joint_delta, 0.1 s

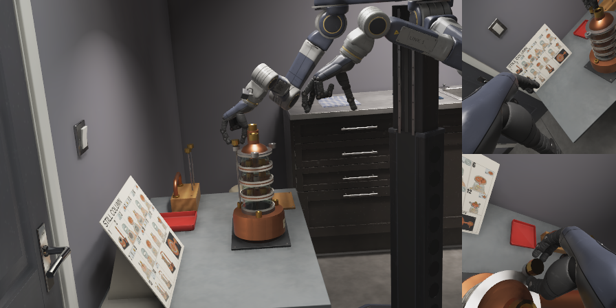R joints 37 37 -67 94 -3 -107 85, 503 -242 332, 0 0 -100, 50 -86 0, 32, tips 15 23 124, 24 70 125, 6 70 125, -10 41 62, -22 39 56. L joints 59 71 -67 92 85 -79 -23, 514 229 491, 0 0 -100, -64 77 0, 96, tips 15 12 123, 24 -106 124, 6 -106 125, -10 -41 66, -21 -39 60. Torso joints 809. Base. Camera 1533 1309 753, -53 -81 -24, -83 56 -8

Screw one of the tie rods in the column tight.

R500500500500500500500501t500500500i500500500m500500500r500500502l501500502 Lt500500499i500500500m500500500r500500499l500500500 B500500500
